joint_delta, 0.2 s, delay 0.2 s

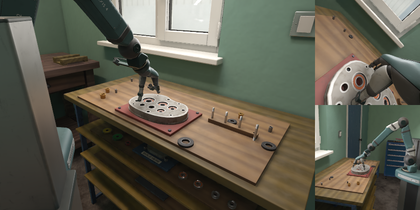R joints 54 11 127 5 0, 355 -381 75, 0 0 -100, 59 -81 0, 71, tips 16 -11 123, 15 106 124, 7 44 74. Torso joints 552. Base. Camera -421 -224 385, 88 -22 -41, -24 -97 1

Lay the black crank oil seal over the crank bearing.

R514487508506501481t500516499i500488502m500500500 B500500500
